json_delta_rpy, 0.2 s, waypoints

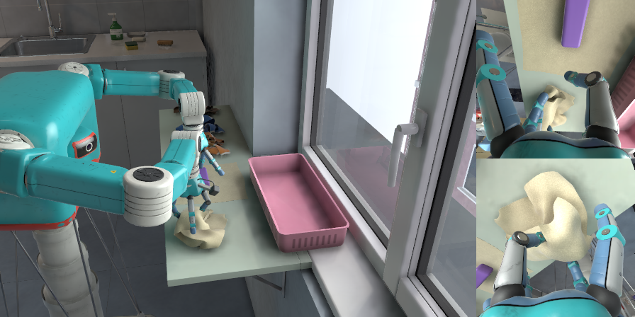R 410 -100 75, 0 -1 -100, -100 -9 0, 37, tips 0 -23 123, 75 0 122, 0 27 124, -85 0 117. L 423 93 109, -1 0 -100, 58 82 -1, 40, tips 0 27 123, 96 0 109, 0 -27 123, -96 0 108. Base. Camera 465 -1093 768, 7 88 -47, 100 -8 -1

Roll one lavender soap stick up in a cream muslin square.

{"right": {"position": {"x": -18.1, "y": -1.1, "z": -14.4}, "rotation": {"roll": 0.0, "pitch": 0.1, "yaw": 0.1}, "grip": 0.18, "thumb": {"thumb_x": 0.0, "thumb_y": 18.3, "thumb_z": -8.6}, "index": {"index_x": 0.0, "index_y": 0.0, "index_z": 0.5}, "middle": {"middle_x": 0.0, "middle_y": -28.6, "middle_z": -13.6}, "ring": {"ring_x": 0.2, "ring_y": 0.0, "ring_z": 0.4}}, "left": {"position": {"x": -0.1, "y": -0.1, "z": 0.1}, "thumb": {"thumb_x": 0.0, "thumb_y": 0.4, "thumb_z": 0.0}, "index": {"index_x": 0.1, "index_y": 0.0, "index_z": 0.0}, "middle": {"middle_x": 0.0, "middle_y": 0.1, "middle_z": 0.0}, "ring": {"ring_x": 0.6, "ring_y": 0.0, "ring_z": 0.4}}, "base": {"forward": -0.1, "left": 0.0, "turn_left": 0.0}}
